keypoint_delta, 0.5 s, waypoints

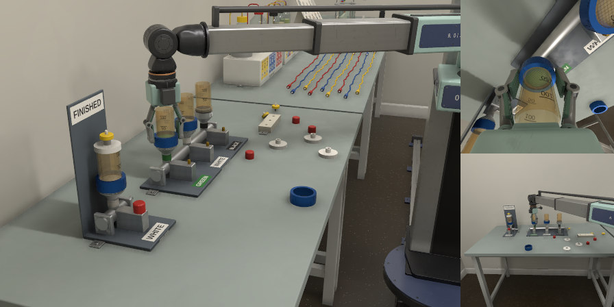R -159 443 1197, 0 100 0, 92 0 40, 59. Base. Camera 560, 0 38 93, 100 0 0

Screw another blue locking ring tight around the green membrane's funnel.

R500500500503500506497500492 B500500500
